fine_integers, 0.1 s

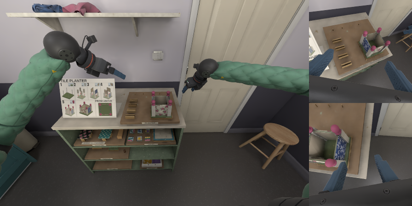R 707 -353 253, 50 7 -86, 14 -99 0, 59. L 676 75 411, 53 -53 -66, -69 -72 2, 110. Base. Camera 147 -19 619, 78 -15 -61, -19 -98 0
70666,-35345,25319,-29929,-2059,-8079,5948,67602,7518,41116,24195,-9618,10761,11000,0,0,0

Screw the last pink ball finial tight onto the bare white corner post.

70469,-36377,25372,-29103,-4003,-8727,5948,67611,7529,41111,24186,-9600,10760,11000,-4,-1,2
